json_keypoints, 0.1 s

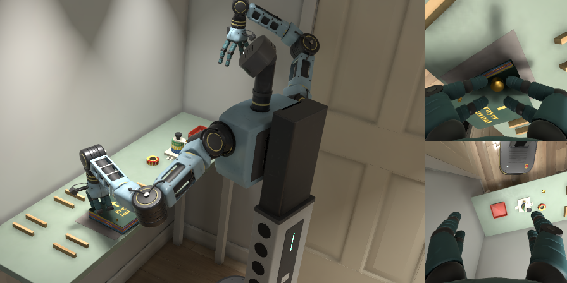R 406 -269 415, 0 0 -100, 0 100 0, 112, tips 19 -66 131, 19 66 131, -19 66 131, -19 -66 131. L 327 455 39, -3 -9 -100, 95 -30 0, 24, tips 19 21 109, 19 -19 109, -19 -20 109, -19 19 109. Base. Camera -856 1266 1104, 58 -66 -48, -72 -69 8
{"right": {"points": [405.8, -269.0, 535.3, 405.7, -334.9, 415.4, 405.9, -203.2, 415.3], "thumb": [18.6, -65.9, 131.1], "index": [18.6, 65.7, 131.2], "middle": [-18.6, 65.7, 131.2], "ring": [-18.6, -65.7, 131.2]}, "left": {"points": [330.1, 465.7, 158.6, 347.8, 448.8, 39.1, 305.9, 461.8, 39.1], "thumb": [18.6, 20.7, 108.9], "index": [18.6, -19.5, 108.8], "middle": [-18.6, -19.7, 109.3], "ring": [-18.6, 19.3, 109.2]}, "base": [0.0, 0.0, 0.000]}

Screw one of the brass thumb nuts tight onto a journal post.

{"right": {"points": [405.9, -268.7, 535.4, 405.7, -334.7, 415.4, 405.8, -203.0, 415.3], "thumb": [18.6, -65.8, 131.2]}, "left": {"points": [331.3, 463.5, 164.3, 352.3, 449.6, 44.8, 307.3, 455.6, 44.8], "thumb": [18.6, 20.9, 109.3], "index": [18.6, -20.3, 109.3], "middle": [-18.6, -20.8, 109.6], "ring": [-18.6, 20.3, 109.4]}, "base": [0.1, 0.0, 0.000]}
